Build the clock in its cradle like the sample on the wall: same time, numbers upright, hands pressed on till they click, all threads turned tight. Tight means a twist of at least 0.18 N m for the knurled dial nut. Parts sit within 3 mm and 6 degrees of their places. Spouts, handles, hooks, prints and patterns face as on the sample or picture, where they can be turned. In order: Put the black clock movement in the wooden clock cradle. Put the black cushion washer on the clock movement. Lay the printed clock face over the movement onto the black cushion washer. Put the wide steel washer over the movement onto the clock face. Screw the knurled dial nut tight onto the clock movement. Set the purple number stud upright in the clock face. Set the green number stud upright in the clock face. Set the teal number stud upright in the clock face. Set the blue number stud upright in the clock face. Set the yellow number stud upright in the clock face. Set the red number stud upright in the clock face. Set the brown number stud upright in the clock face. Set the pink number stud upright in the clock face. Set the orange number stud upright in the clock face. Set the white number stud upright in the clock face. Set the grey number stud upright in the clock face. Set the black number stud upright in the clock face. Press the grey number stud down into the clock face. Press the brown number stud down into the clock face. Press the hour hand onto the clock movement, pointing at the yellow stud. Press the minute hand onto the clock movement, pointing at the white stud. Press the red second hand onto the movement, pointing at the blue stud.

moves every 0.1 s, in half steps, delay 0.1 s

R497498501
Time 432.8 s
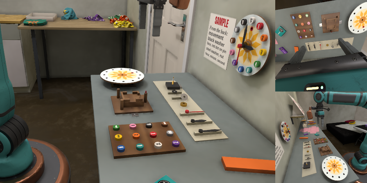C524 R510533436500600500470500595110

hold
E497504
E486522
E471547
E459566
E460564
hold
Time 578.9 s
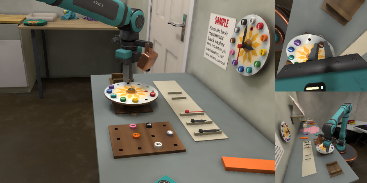C524 R495588474500600501556500583019

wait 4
R499498498
R500500500503502501500
R502502499
R502506499
R501508497
R495512493
R494514492
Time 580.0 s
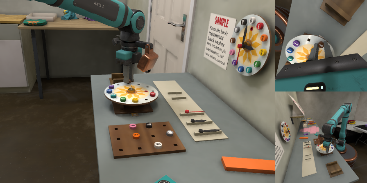C524 R495589475500600502557499582019

R493516490
R493518490
R495520489498500501500
R497516492
R499506496
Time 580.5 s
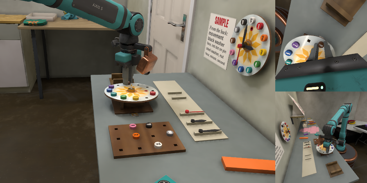C524 R495591474500600503556497582019

R501500497
R502494499
R503492501
hold
hold
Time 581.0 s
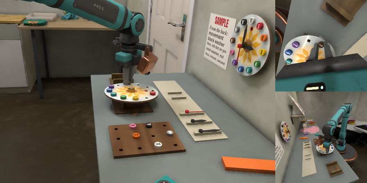C524 R495591474499600502557499582019

hold
hold
R499496498500500500511
hold
hold
hold
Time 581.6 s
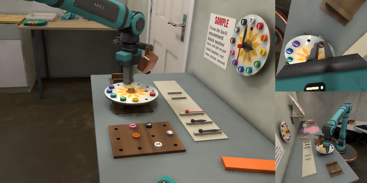C524 R495590475499600501557499582019

hold
hold
R499490496
R500478493500498500500
R501462480500488500500
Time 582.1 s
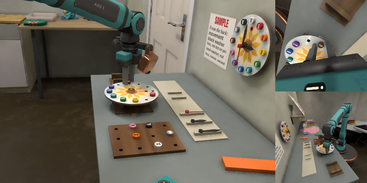C524 R495589475499600501556499583030

R504442456500470500500
R507440423502448499500
R509450389502424499500
R512472365499406498500
R511492350499396498500
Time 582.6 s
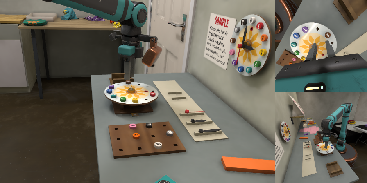C524 R497581461499600502527499596030

R513508345499390498500
R513518343500390498500
R512524344500388498500
R511528344498390498500
R510536351499394498500
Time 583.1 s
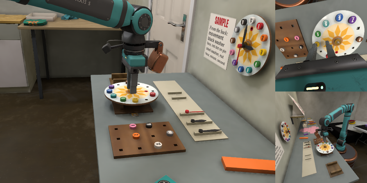C524 R499584433499600501458498591030

R510548362499402497500
R508556387499418497500
R508562415500438497500
R504554446499460499500
R502540470499478498500
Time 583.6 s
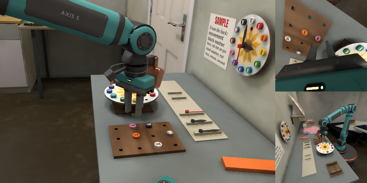C524 R501594412500600501419499559030

R499524486
hold
R498504497500498500500
hold
hold
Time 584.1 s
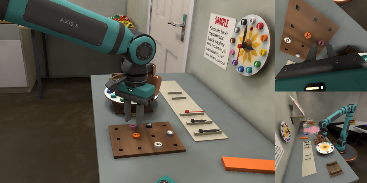C524 R501597411500600501417500555030

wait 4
R498498501
hold
hold
R498502501
R497510499
R497520499
R497524499
R499522498
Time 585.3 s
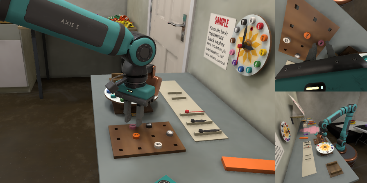C524 R501599411500600501417500555030

hold
R499506498500500500481
hold
hold
hold
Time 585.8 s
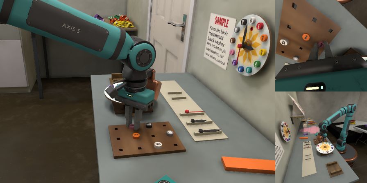C524 R501601411500600501417499555019

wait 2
R497488499
R498474501
R497446507
R493424519
R486414548
R477420580
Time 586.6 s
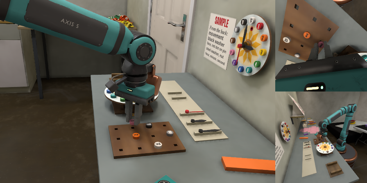C524 R501594412500600501417500555019

R470438611
R465458629
R462476638501502502500
R460486642
R459494645501502502500
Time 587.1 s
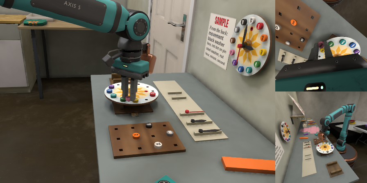C524 R496584433500600500417500555019

R460498645
R460502641
R462504634501502502500
R466510617
R472514598
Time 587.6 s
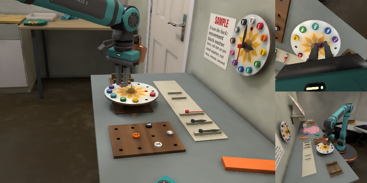C524 R489584459500600500417500556019

R480518570
R487516545
R493512522
hold
R497502502
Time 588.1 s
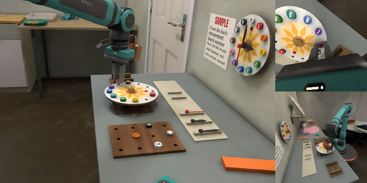C524 R486588470499600500418499557019

hold
hold
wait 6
R499500496
R499502496
R499506496
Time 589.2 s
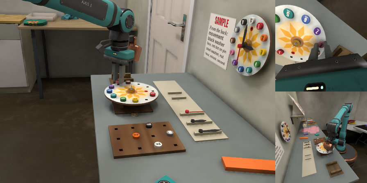C524 R486588470499600500418499557019

R501508497
R502512496
R502514496
R504516495
R504518495
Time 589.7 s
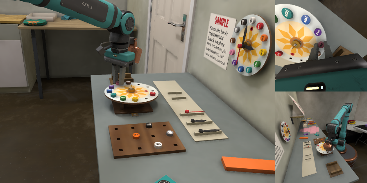C524 R486590470499600500418499557019

R504520495
R502514496
R501508497
R499500498
R497496499
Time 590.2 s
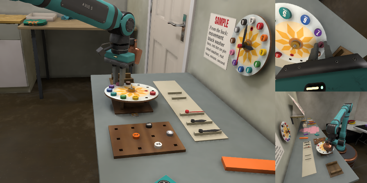C524 R486591470499600500418499557019

R497492499
hold
hold
hold
hold
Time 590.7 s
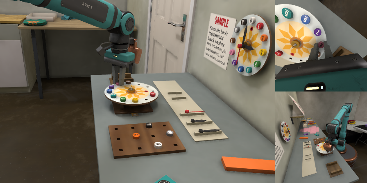C524 R486590470499600500418499557019

R499496498502500499511
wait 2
R498498497500500500500
R499496496
R499486491
R504476481
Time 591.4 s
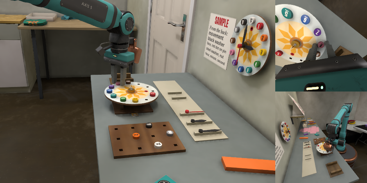C524 R486590470499600500418499557030

R511470449
R520472413
R528480379
R535488357
R537496346
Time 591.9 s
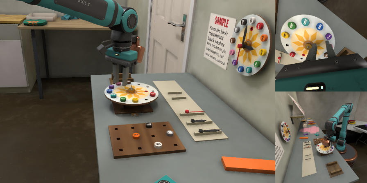C524 R489586455499600500418499557030

R538500340499498498500
R539504337
R538506336
R538508336499498498500
R538512339
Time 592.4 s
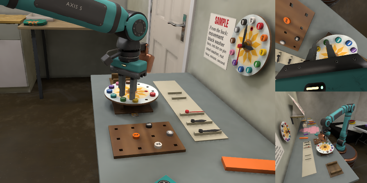C524 R497587426499600501417499556030

R536520346
R534532357
R528542383
R519550413
R512544446
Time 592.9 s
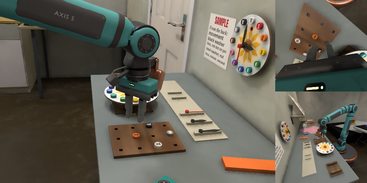C524 R503592402499600501417499556030

R505532472
R503518486
hold
hold
hold
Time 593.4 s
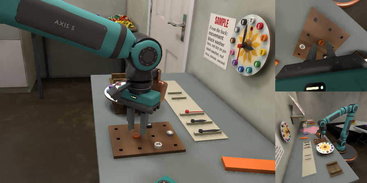C524 R504597398500600500417500556030

hold
R497500499
R497508499
R496516501
R497524502
R498526501
R498520501
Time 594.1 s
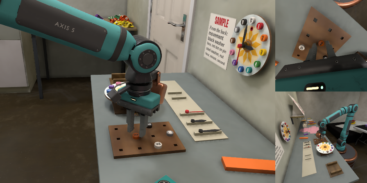C524 R504599398500600500417500556030

R500510500502500499481
hold
hold
hold
hold
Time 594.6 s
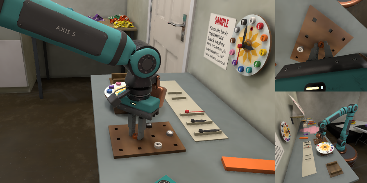C524 R504601398500600501417500556019

hold
R497490499
R498476501
R500454514
R506438534
R514434568
R519442598
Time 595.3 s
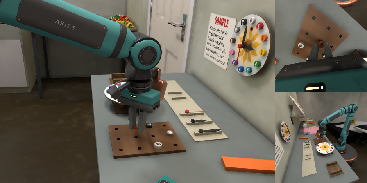C524 R504594402500600501417500556019

R523452621502502499500
R527462634
R525468635503502498500
R525476630504502499500
R521486616504502499500
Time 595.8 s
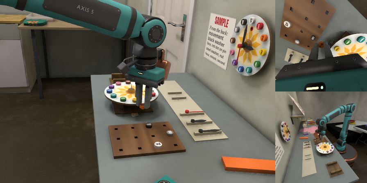C524 R509587425501600501417500556019

R518494597
R511504570
R506508544
R504508524
hold
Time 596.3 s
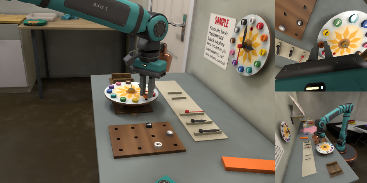C524 R512587439501600502418499557019

hold
R499500498
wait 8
R499500498497502502500
R499504498
R499506498
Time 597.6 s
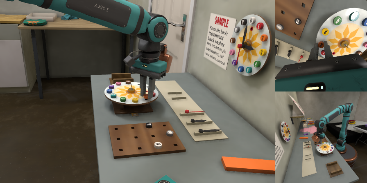C524 R512588439500600502418499557019

R498510501
R494512502
R491514504
R491516504
R491518504
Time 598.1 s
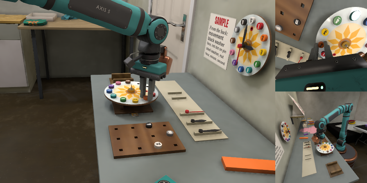C524 R512590439500600501418500558019

R491520504
R492514503
R496508501
R499500498
R500496497
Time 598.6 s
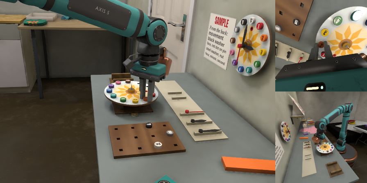C524 R512591439501600501418500558019

R500492497
hold
hold
hold
R499496498500500500511
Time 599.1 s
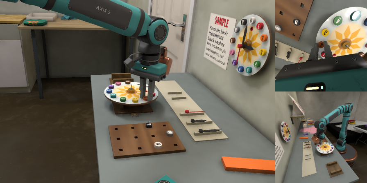C524 R512590439500600501418499558019

hold
hold
hold
R500496497
R500486493
R502476482
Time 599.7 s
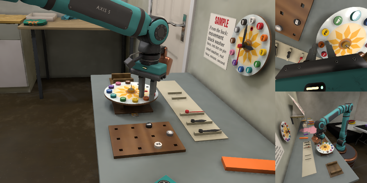C524 R512590439500600501418499558030

R504474451
R511478414500498500500
R515492379
R518504355499498498500
R518516344499498498500
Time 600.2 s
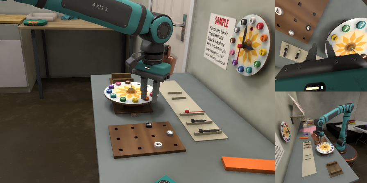C524 R514587424500600501418499557030

R518524339
R519528344499498498500
R517534352
R515536376497498499500
R510536401497498499500
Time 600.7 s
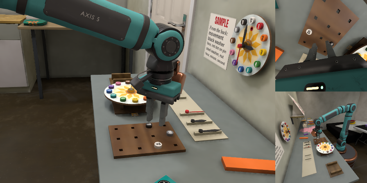C524 R518592397500600501417499556030

R508530434
R504524459
hold
hold
hold
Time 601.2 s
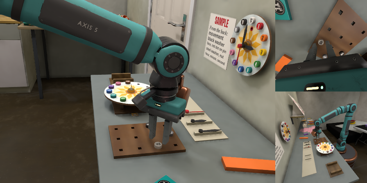C524 R519597388500600500417500556030

hold
R498500501
R498508501
R500516500
R499524498
R499526498
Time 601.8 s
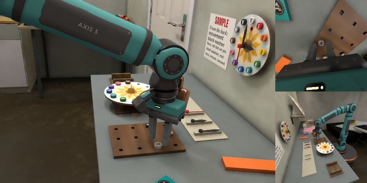C524 R519599388500600500417500556030

R497520499
R497510499500500500481
hold
hold
hold
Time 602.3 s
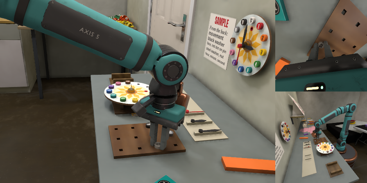C524 R519601388500600500417500556019

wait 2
R500486500
R498472504
R499452524
R498438552
R498438588
R499446618
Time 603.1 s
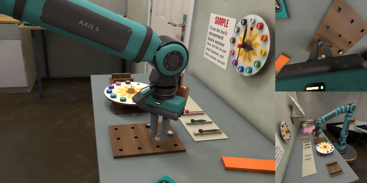C524 R519594393500600500417500555019

R497458639
R497466651501502502500
R497472654
R498474655
R499476655502502499500
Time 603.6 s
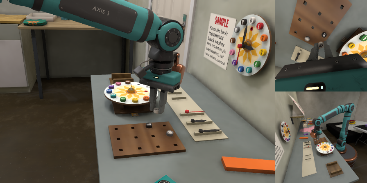C524 R519587420500600499417500556019

R496478655
R497482652502502499500
R497488648501502502500
R498498632501502502500
R498510610
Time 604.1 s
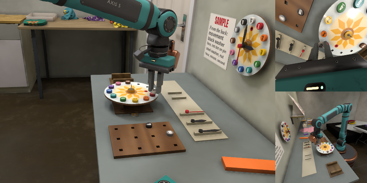C524 R519585448500600499418500557019

R498518577
R499520547
R499516523
hold
hold
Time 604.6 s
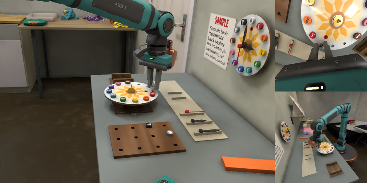C524 R519588458500600500418500557019

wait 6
R499498498502500499500
R497500500
R497502500503498498500
R497506500
R497508500
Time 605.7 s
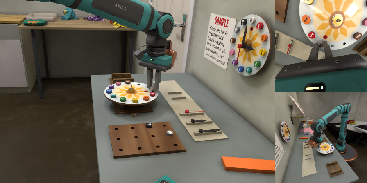C524 R519589458500600501418500557019

R496512501
R494514502
R492516503
R492518503
R494520502
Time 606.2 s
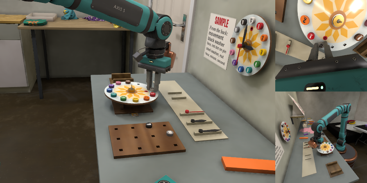C524 R519591459501600501418501557019

hold
R496510498
R498502497
R499498496
R499494496
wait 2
